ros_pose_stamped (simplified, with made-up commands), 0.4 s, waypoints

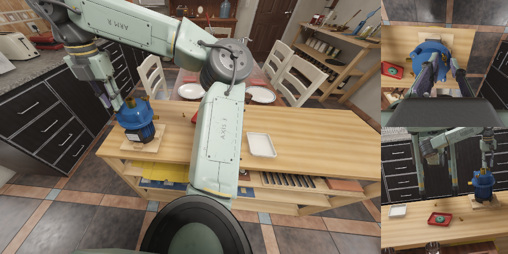R 562 301 235, 0 0 -100, -3 100 0, 26. Base. Head 5 47. Camera 236 7 489, 68 6 -73, 9 -100 0
pose: {position: {x: 0.5624, y: 0.3008, z: 0.2346}, orientation: {x: -0.016, y: 1.000, z: 0.002, w: 0.001}}
gripper: {position: 0.0262}
base: {forward: 0.0000, left: 0.0000, turn_left: 0.000}
head: {pan: 0.087, tilt: 0.817}

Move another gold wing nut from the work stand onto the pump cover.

pose: {position: {x: 0.6083, y: 0.2560, z: 0.2631}, orientation: {x: -0.053, y: 0.999, z: -0.002, w: -0.004}}
